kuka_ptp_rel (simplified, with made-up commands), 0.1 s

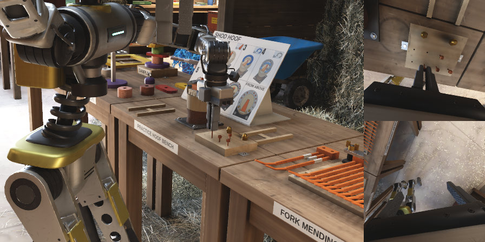R joints -5 127 27 93 -51 104 -161, 352 -381 383, 0 0 -100, 0 -100 0, 110. L joints 68 57 -79 131 -104 92 -62, 323 195 61, 0 0 -100, 72 -69 0, 7. Torso joints 424. Base. Camera 519 -1034 452, -22 93 -29, 97 24 4

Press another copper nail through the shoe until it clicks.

L: PTP_REL {A1 1.50, A2 0.87, A3 1.46, A4 0.55, A5 2.50, A6 1.35, A7 -0.35}
L: GRIP(0.0)
